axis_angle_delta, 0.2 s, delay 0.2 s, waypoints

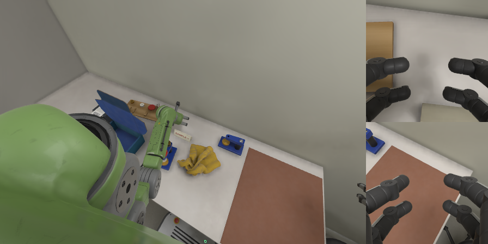R 492 -422 1162, 58 40 -71, 56 -83 0, 40, tips 18 -28 146, 18 28 147, -18 28 147, -18 -28 147. L 588 354 934, 58 7 -81, 13 -99 1, 40, tips 18 30 131, 18 -26 130, -18 -26 130, -18 27 130. Base. Head 31 52. Camera 97 38 1660, 53 31 -79, 51 -86 0

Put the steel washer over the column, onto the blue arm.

right position: 0.0 0.0 0.0; rotation: -0.88 -0.47 -0.06 0.2; gripper: 3.9; thumb: 0.0 0.0 0.1; index: 0.0 0.0 -0.1; middle: 0.0 0.0 -0.1; ring: 0.0 0.0 -0.1
left position: 1.1 7.9 -1.1; rotation: 0.10 -0.22 0.97 21.4; gripper: 4.2; thumb: 0.0 -0.1 -0.1; index: 0.0 -0.3 0.1; middle: 0.0 -0.3 0.1; ring: 0.0 0.3 0.1
base: 0.0 0.0 0.0
